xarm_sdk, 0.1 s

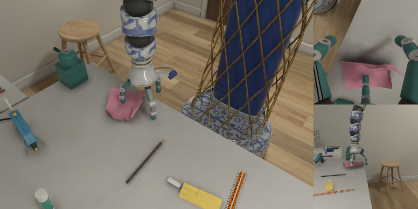R 669 -54 31, -2 3 -100, 100 3 -2, 128, tips 0 -72 146, 62 36 147, -62 36 147. Camera 1129 370 618, -56 -46 -69, -64 77 1
arm.set_servo_cartesian([669.0, -54.3, 31.4, -179.0, -1.7, 91.9])
arm.set_gripper_position(765)
arm.move_thumb(0.0, -72.0, 146.3)
arm.move_index(62.1, 35.8, 146.7)
arm.move_middle(-62.4, 36.1, 146.7)

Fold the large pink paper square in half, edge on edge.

arm.set_servo_cartesian([674.7, -53.2, 33.5, -180.3, 0.5, 93.7])
arm.set_gripper_position(766)
arm.move_thumb(0.0, -72.4, 146.3)
arm.move_index(62.2, 35.8, 146.7)
arm.move_middle(-63.0, 35.8, 146.5)
